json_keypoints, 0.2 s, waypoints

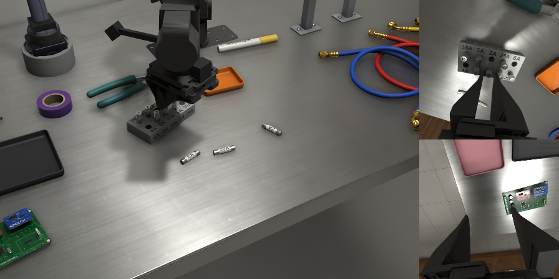R 397 -296 119, -4 1 -100, -6 100 2, 75. L 287 126 53, -1 0 -100, -39 92 0, 19. Camera 966 -165 610, -65 37 -66, 48 88 1
{"right": {"points": [401.5, -298.1, 238.5, 399.8, -343.8, 117.8, 393.8, -249.0, 119.4]}, "left": {"points": [288.1, 125.4, 172.7, 279.9, 143.4, 52.8, 295.0, 107.6, 52.6]}}

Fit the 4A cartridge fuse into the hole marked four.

{"left": {"points": [288.9, 125.9, 165.8, 281.4, 143.5, 45.8, 296.5, 107.8, 45.8]}}
